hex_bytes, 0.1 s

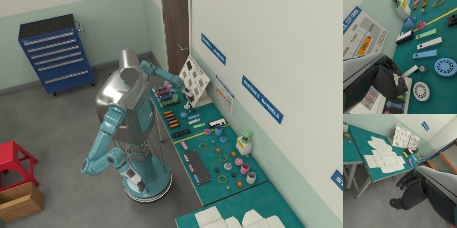R -266 1206 664, 1 100 0, 74 -1 -67, 38, tips 15 20 125, 21 73 125, 4 73 125. L 48 1445 1567, 6 99 11, -91 1 41, 2, tips 18 -34 106, 19 -56 108, 6 -44 64. Base. Camera 1536, -5 71 70, 100 7 0

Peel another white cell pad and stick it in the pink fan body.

8008008008008008009A48008008008008008008008008007B191C8098207E98ABFEC800800800800800800800800800800800800
